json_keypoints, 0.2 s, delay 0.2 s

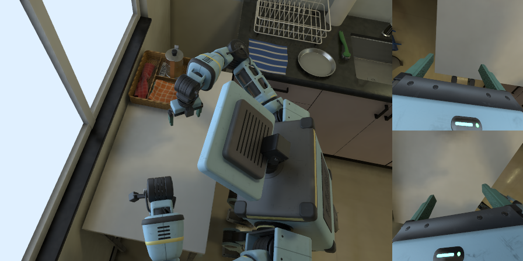R 461 -204 184, 0 0 -100, -82 -57 0, 110. L 460 174 183, 0 -1 -100, -1 -100 1, 108. Base. Camera 368 420 1183, 3 -50 -87, -98 -19 7
{"right": {"points": [460.5, -204.2, 304.3, 514.0, -167.6, 184.3, 407.1, -241.3, 184.4]}, "left": {"points": [459.9, 175.5, 303.5, 459.9, 110.6, 184.1, 460.8, 238.4, 182.9]}, "base": [0.0, 0.0, 0.000]}

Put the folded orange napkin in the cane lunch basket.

{"done": true}
